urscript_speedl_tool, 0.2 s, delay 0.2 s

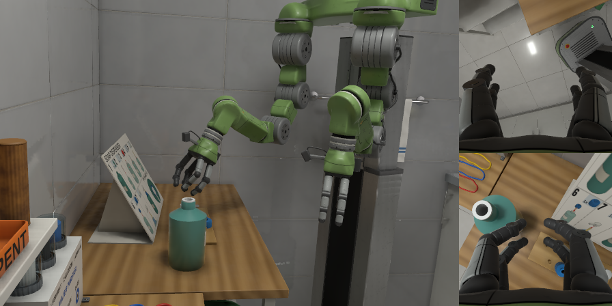R -110 340 1174, -42 85 -31, -59 0 81, 27, tips 19 -22 147, 18 21 147, -18 22 147, -18 -22 147. L 261 322 967, -7 100 -4, 26 6 97, 126, tips 18 74 147, 18 -74 147, -18 -74 147, -18 74 147. Base. Camera 1308, 1 20 98, 100 -5 0

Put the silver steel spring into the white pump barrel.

speedl(in_tool([-0.123, 0.200, 0.060, -0.29, 0.12, 0.48]), a=5) # right
rq_move(200) # right
set_thumb([0.000, 0.000, 0.000]) # right
set_index([0.000, 0.000, 0.000]) # right
set_middle([0.000, 0.000, 0.000]) # right
set_ring([0.000, 0.000, 0.000]) # right
speedl(in_tool([0.001, -0.001, 0.001, 0.00, 0.00, 0.00]), a=5) # left
rq_move(0) # left
set_thumb([0.000, 0.000, 0.000]) # left
set_index([0.000, 0.000, 0.000]) # left
set_middle([0.000, 0.000, 0.000]) # left
set_ring([0.000, 0.000, 0.000]) # left
set_base([0.000, 0.000, 0.00])
